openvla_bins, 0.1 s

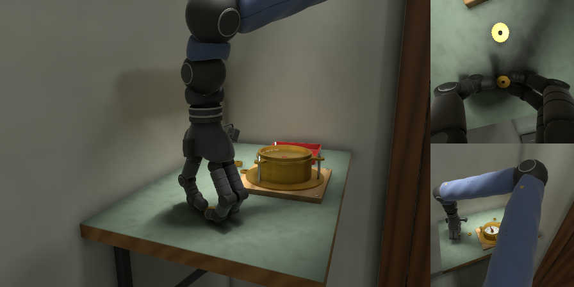R -10 133 618, 4 97 24, 68 15 -72, 17, tips 0 -21 158, 15 19 160, -15 19 160. Base. Camera 279, -3 -97 -23

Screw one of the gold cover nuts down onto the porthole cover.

128 127 128 128 128 128 1 128 128 128 128 128 128 128 128 128 128 128 128
